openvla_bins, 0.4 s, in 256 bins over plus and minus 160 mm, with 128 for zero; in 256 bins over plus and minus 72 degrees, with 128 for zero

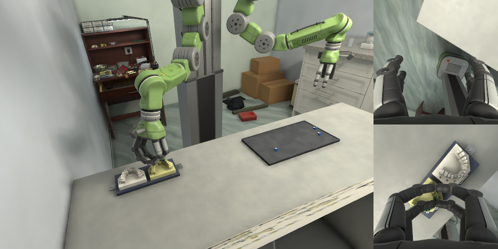R -121 126 688, -5 96 28, -89 -17 43, 0, tips 18 -9 131, 18 8 131, -18 8 131, -18 -7 131. L 688 -223 1039, 8 86 50, -66 42 -62, 126, tips 18 74 147, 18 -74 147, -18 -74 147, -18 74 147. Base. Camera 504, -7 -86 -50

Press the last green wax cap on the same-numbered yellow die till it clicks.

129 144 135 128 128 128 1 128 129 127 128 126 127 128 126 126 128 130 126 128 128 129 128 128 128 255 128 128 128 128 128 128 128 128 128 128 128 128 128 128 128
